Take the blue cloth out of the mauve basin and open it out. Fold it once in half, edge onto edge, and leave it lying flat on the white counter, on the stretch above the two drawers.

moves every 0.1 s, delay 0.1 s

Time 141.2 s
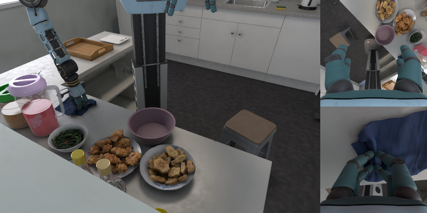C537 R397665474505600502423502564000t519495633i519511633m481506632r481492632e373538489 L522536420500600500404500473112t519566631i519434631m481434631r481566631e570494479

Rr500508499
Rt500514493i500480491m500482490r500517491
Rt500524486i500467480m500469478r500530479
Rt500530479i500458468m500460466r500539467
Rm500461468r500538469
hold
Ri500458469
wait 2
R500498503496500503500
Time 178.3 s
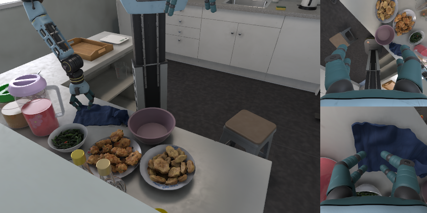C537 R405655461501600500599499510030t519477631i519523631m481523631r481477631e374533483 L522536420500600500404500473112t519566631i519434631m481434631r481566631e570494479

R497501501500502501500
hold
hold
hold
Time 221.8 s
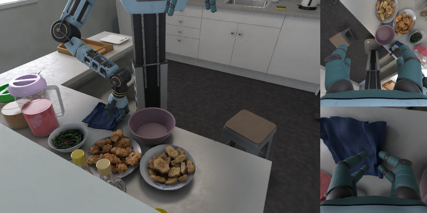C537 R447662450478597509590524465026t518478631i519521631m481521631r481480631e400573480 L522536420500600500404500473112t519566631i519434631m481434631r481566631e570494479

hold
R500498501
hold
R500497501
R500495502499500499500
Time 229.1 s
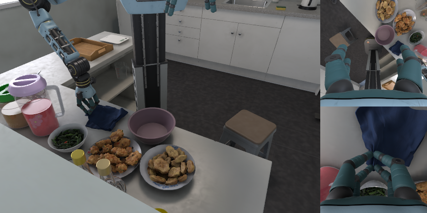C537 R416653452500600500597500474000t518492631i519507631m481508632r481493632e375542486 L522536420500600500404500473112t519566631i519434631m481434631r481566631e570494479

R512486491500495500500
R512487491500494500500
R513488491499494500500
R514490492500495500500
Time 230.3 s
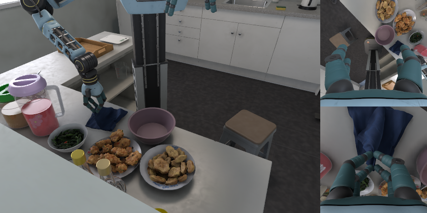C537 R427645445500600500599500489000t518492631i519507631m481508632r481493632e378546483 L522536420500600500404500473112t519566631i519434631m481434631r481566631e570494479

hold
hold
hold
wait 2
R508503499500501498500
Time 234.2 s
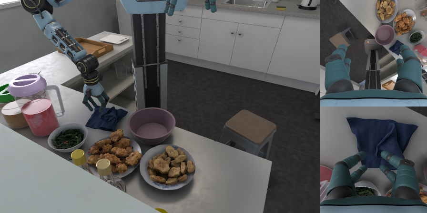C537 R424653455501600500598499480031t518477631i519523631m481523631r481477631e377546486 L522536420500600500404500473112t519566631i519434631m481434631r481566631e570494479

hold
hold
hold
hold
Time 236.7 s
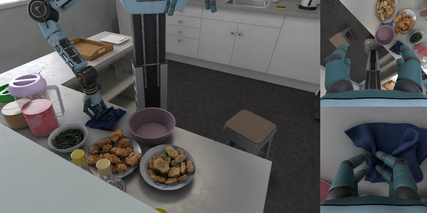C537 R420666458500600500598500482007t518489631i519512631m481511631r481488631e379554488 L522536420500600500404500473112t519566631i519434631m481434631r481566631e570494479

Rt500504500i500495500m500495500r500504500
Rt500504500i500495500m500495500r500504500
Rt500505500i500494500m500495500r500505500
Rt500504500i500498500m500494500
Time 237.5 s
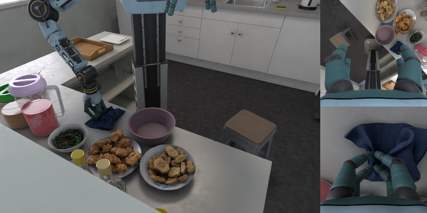C537 R420666458500600500598500482000t518492632i519508632m481507633r481491633e379553488 L522536421500600500404500473112t519566631i519434631m481434631r481566631e570494479

Rt500529482i500460469m500459467r500540469
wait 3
Re501505505
Re502511515
Re503516524
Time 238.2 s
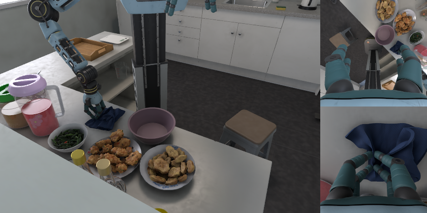C537 R420666458500600500598500482000t518492631i519507632m481507632r481491632e379554489 L522536420500600500404500473112t519566631i519434631m481434631r481566631e570494479

R500502501e505520531
R500502501500500500500e508523535
Re512525539
Re518528541
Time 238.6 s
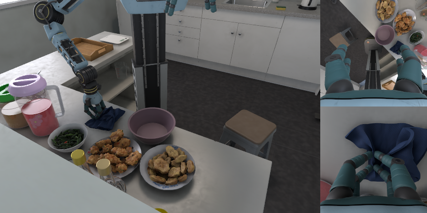C537 R420666458500600500598500482000t518492631i519507632m481507632r481491632e380559498 L522536420500600500404500473112t519566631i519434631m481434631r481566631e570494479

Re524529543
Re530531543
Re536531541
R499502501e542531538
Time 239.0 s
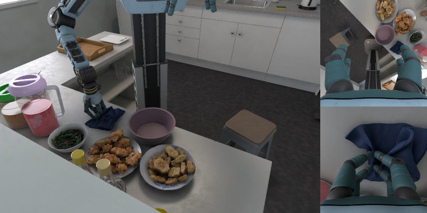C537 R420666458501600500598499482000t519492631i519507632m481507632r481491632e387568513 L522536420500600500404500473112t519566631i519434631m481434631r481566631e570494479

Re547529534
R499494502e538519526
R500484504500501501500e520507518
R500473504e503497513
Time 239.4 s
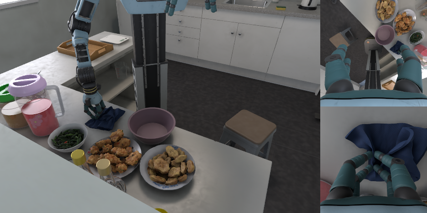C537 R420666458501600500598499482000t519492631i519507632m481507632r481491632e401578525 L522536420500600500404500473112t519566631i519434631m481434631r481566631e570494479

R500468504500502501500
R499464506500502500500
R498461507500503500500
R496458509501503500500
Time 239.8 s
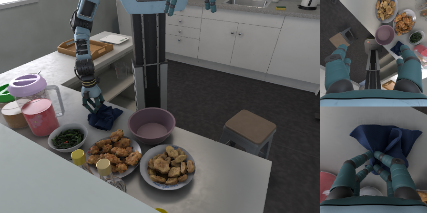C537 R420656459500600500598500480000t519492631i519507632m481507632r481491632e401576530 L522536420500600500404500473112t519566631i519434631m481434631r481566631e570494479

R494457510501503500500
R492456512501503500500
R490455513502504500500e494486515
R487455515502504500500e496486516
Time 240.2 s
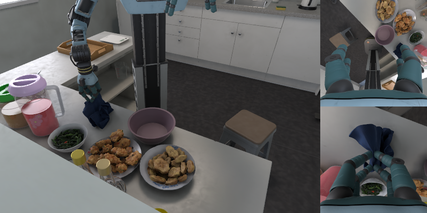C537 R418641462500600500597500476000t519492631i519507632m481507632r481491632e398571535 L522536420500600500404500473112t519566631i519434631m481434631r481566631e570494479

R483455516503504499500
R479456517503504499500
R476457518503504499500
R475458518503504500500
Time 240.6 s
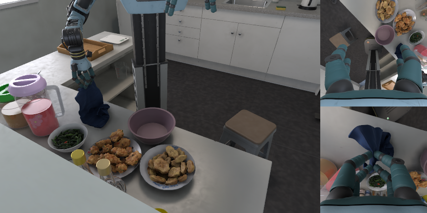C537 R412625467501600503596499472000t519492631i519507632m481507632r481491632e396566541 L522536420500600500404500473112t519566631i519434631m481434631r481566631e570494479

R474458519503504500500
R474458519503503500500
R473458519502503500500
R472459519501503500500
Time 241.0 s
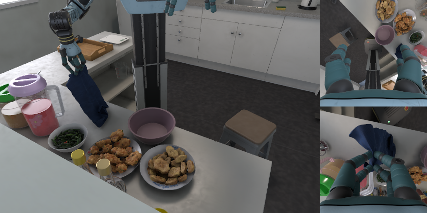C537 R403610473502600506594500467000t518492631i519507632m481507632r481491632e396560546 L522536420500600500404500473112t519566631i519434631m481434631r481566631e570494479

R471459520500503500500
R471459520500503500500
R472459521499503501500
R472460520499503501500
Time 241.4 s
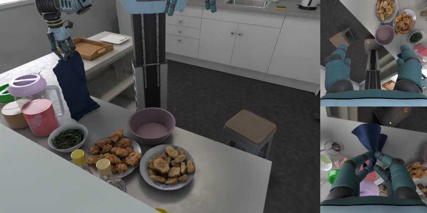C537 R392596480503600506593499463000t518492631i519507632m481507632r481491632e398556551 L522536420500600500404500473112t519566631i519434631m481434631r481566631e570494479

R472460520499503502500
R471460520499503501500e496486506
R471460520499503501500e493479508
R478469516499502501500e494479508
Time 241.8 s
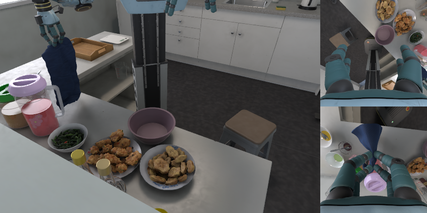C537 R382582486502600504592500460000t518492631i519507632m481507632r481491632e398553554 L522536420500600500404500473112t519566631i519434631m481434631r481566631e570494479

hold
hold
hold
hold
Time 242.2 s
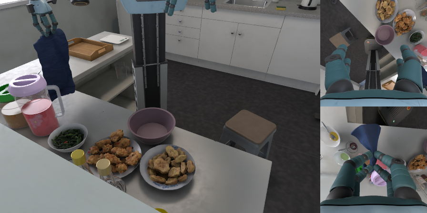C537 R376575490502600503591500458000t518492631i519507632m481507632r481491632e397548556 L522536420500600500404500473112t519566631i519434631m481434631r481566631e570494479

hold
hold
hold
hold
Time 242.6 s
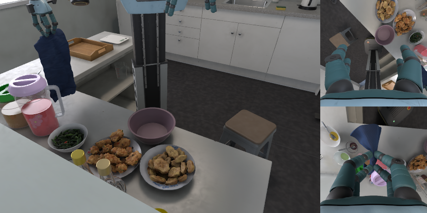C537 R376575490502600503591500458000t518492631i519507632m481507632r481491632e397548556 L522536420500600500404500473112t519566631i519434631m481434631r481566631e570494479

hold
hold
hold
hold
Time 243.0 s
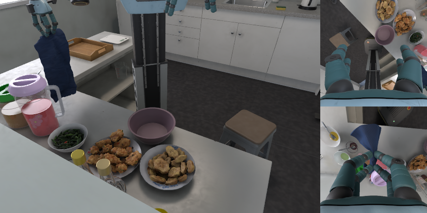C537 R376575490502600503591500458000t518492631i519507632m481507632r481491632e397548556 L522536420500600500404500473112t519566631i519434631m481434631r481566631e570494479

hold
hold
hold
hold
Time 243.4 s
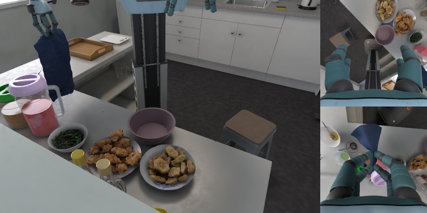C537 R376575490502600503591500458000t518492631i519507632m481507632r481491632e397548556 L522536420500600500404500473112t519566631i519434631m481434631r481566631e570494479

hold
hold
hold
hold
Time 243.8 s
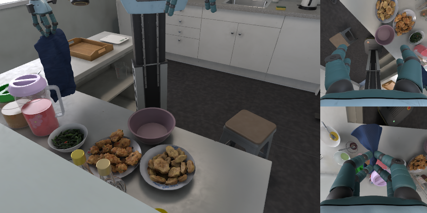C537 R376575490502600503591500458000t518492631i519507632m481507632r481491632e397548556 L522536420500600500404500473112t519566631i519434631m481434631r481566631e570494479

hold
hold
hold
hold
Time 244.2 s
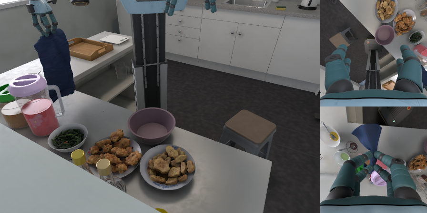C537 R376575490502600503591500458000t518492631i519507632m481507632r481491632e397548556 L522536420500600500404500473112t519566631i519434631m481434631r481566631e570494479

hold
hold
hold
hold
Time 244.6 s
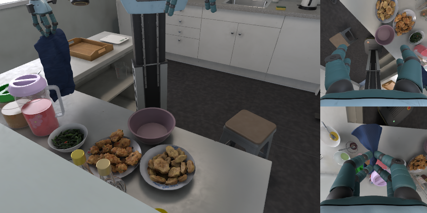C537 R376575490502600503591500458000t518492631i519507632m481507632r481491632e397548556 L522536420500600500404500473112t519566631i519434631m481434631r481566631e570494479

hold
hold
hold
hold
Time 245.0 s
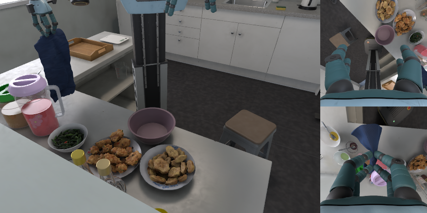C537 R376575490502600503591500458000t518492631i519507632m481507632r481491632e397548556 L522536420500600500404500473112t519566631i519434631m481434631r481566631e570494479

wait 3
R509508501502501499500
R517518499505502498500
R524526497506503497500
R527528494506503497500
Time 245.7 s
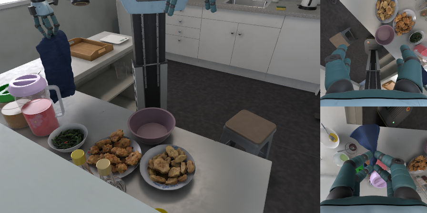C537 R379577490503600506590500457000t518492631i519507632m481507632r481491632e397548556 L522536420500600500404500473112t519566631i519434631m481434631r481566631e570494479

R530529491505502497500
R532529488504501497500
R533530486504501497500
R533531484503501498500
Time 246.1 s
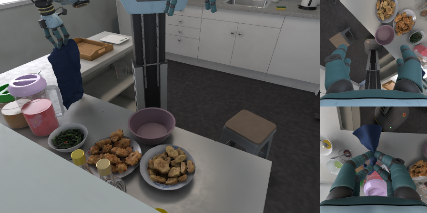C537 R389588486506599513589500455000t518492631i519507632m481507632r481491632e395550554 L522536420500600500404500473112t519566631i519434631m481434631r481566631e570494479

R533532483
R533532483
R533531484498501500500
R533531484496501501500
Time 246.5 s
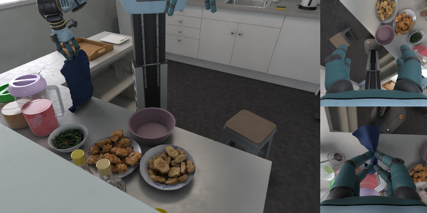C537 R400600480507598516589501454000t518492631i519507632m481507632r481491632e392553548 L522536420500600500404500473112t519566631i519434631m481434631r481566631e570494479

R533531485494500502500
R533531485494500502500
R532530485494500502500
R530530485495500502500
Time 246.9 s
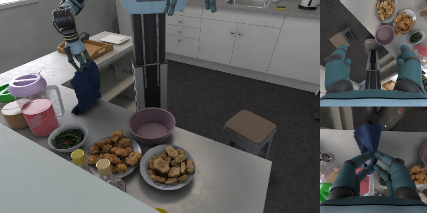C537 R412611474505599512589501454000t518492631i519507632m481507632r481491632e390557542 L522536420500600500404500473112t519566631i519434631m481434631r481566631e570494479

R528529485495500502500
R526528486495500501500
R525527486495500501500
R524527487495500501500
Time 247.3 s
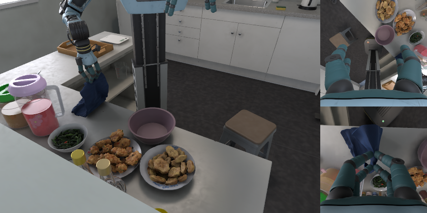C537 R422622468502600506589501454000t518492631i519507632m481507632r481491632e390563535 L522536420500600500404500473112t519566631i519434631m481434631r481566631e570494479

R523527487496500502500
R521525488496500501500
R515517492497500501500
hold
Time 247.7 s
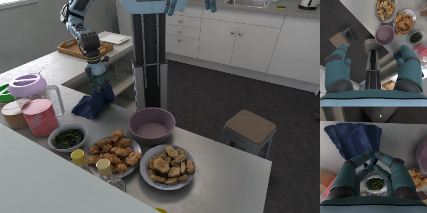C537 R430632463500600501589501454000t518492631i519507632m481507632r481491632e392569529 L522536420500600500404500473112t519566631i519434631m481434631r481566631e570494479

hold
R501499502
hold
hold
